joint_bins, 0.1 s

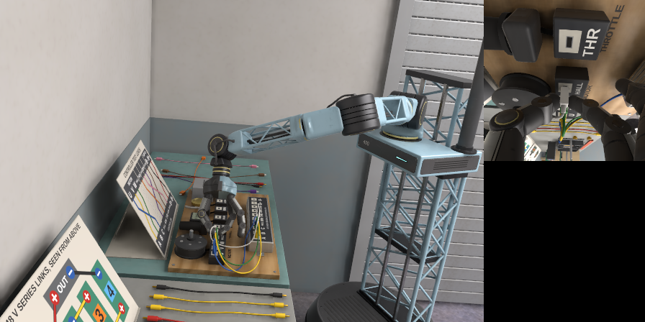R joints -35 82 -65 88 -72 -81 -34, 854 92 896, 20 47 -86, -92 39 -1, 7, tips 0 -17 176, 30 81 178, 0 13 178, -30 81 178. Torso joints 625. Base. Camera 1379 1370 1612, -40 -86 -32, -91 40 8

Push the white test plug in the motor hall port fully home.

128 129 127 128 129 127 128 0 128 128 128 128 128 128 128 128 128 128 128 128 128 128 128 128
